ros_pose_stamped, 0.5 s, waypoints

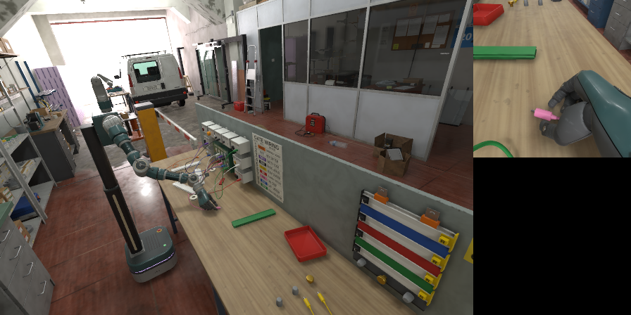R 461 -702 880, 52 -27 -81, -45 -89 1, 13, tips 15 27 124, 15 67 125, 7 43 74, -10 40 66, -21 39 59. Base. Camera 87 -1814 1763, 40 80 -44, 86 -49 -11
pose: {position: {x: 0.4611, y: -0.7016, z: 0.8799}, orientation: {x: 0.925, y: -0.216, z: 0.301, w: 0.078}}
gripper: {position: 0.0127}
thumb: {thumb_x: 0.0152, thumb_y: 0.0274, thumb_z: 0.1241}
index: {index_x: 0.0151, index_y: 0.0669, index_z: 0.1252}
middle: {middle_x: 0.0067, middle_y: 0.0432, middle_z: 0.0737}
ring: {ring_x: -0.0095, ring_y: 0.0399, ring_z: 0.0656}
little: {little_x: -0.0214, little_y: 0.0390, little_z: 0.0591}
base: {forward: 0.0000, left: 0.0000, turn_left: 0.000}

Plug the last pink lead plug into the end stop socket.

pose: {position: {x: 0.4631, y: -0.7001, z: 0.8727}, orientation: {x: 0.928, y: -0.210, z: 0.300, w: 0.069}}
gripper: {position: 0.0129}
thumb: {thumb_x: 0.0153, thumb_y: 0.0271, thumb_z: 0.1241}
index: {index_x: 0.0148, index_y: 0.0663, index_z: 0.1252}
middle: {middle_x: 0.0066, middle_y: 0.0433, middle_z: 0.0739}
ring: {ring_x: -0.0095, ring_y: 0.0399, ring_z: 0.0657}
little: {little_x: -0.0212, little_y: 0.0391, little_z: 0.0591}
base: {forward: 0.0001, left: 0.0000, turn_left: 0.000}
